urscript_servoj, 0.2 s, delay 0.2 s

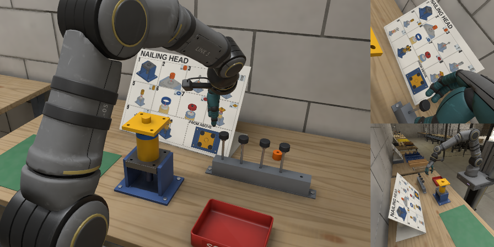R joints 5 21 -10 98 41 36 -61, 558 -46 216, 0 0 -100, 94 34 0, 35, tips 13 16 105, 20 63 105, 5 63 105. Torso joints 567. Base. Camera -174 -268 605, 82 33 -47, 38 -92 0
servoj([0.0893, 0.3630, -0.1673, 1.7057, 0.7086, 0.6262, -1.0638])
rq_move(145)
set_thumb([0.013, 0.016, 0.105])
set_index([0.020, 0.063, 0.105])
set_middle([0.005, 0.063, 0.105])
set_torso([0.567])
set_base([0.000, 0.000, 0.0000])

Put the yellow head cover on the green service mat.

servoj([0.0246, 0.2376, -0.0606, 1.7879, 0.6879, 0.7441, -1.1859])
